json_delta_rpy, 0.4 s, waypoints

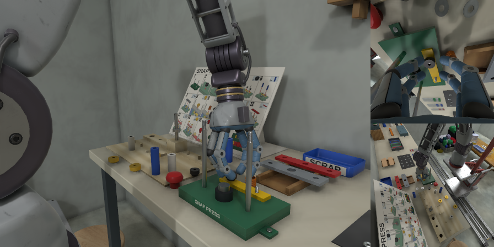R 726 53 874, -11 -23 -97, 98 -21 -6, 30, tips 18 -23 146, 18 23 146, -18 23 147, -18 -23 146. Camera 325 -316 1104, 57 79 -22, 81 -59 -2

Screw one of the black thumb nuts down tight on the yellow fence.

{"arm": {"position": {"x": 6.4, "y": -2.1, "z": -1.8}, "rotation": {"roll": 1.9, "pitch": -2.2, "yaw": 51.6}, "thumb": {"thumb_x": 0.0, "thumb_y": 0.8, "thumb_z": 0.1}, "index": {"index_x": 0.0, "index_y": 0.4, "index_z": -0.1}, "middle": {"middle_x": 0.0, "middle_y": 0.1, "middle_z": -0.1}, "ring": {"ring_x": 0.0, "ring_y": -0.1, "ring_z": -0.2}}}
